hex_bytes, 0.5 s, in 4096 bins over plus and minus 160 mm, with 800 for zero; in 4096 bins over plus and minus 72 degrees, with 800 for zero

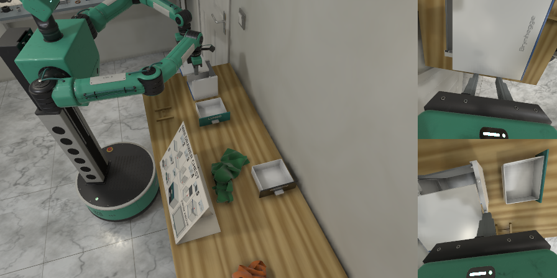R -104 943 1235, -2 100 2, 27 3 -96, 0. L -163 940 1425, 0 100 -2, -96 -1 -29, 40. Base. Camera 1148, -3 78 63, 100 4 0

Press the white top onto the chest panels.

A2B85D9017FF7FB7FCFEE8775E09088027FF7F8A2E800800800
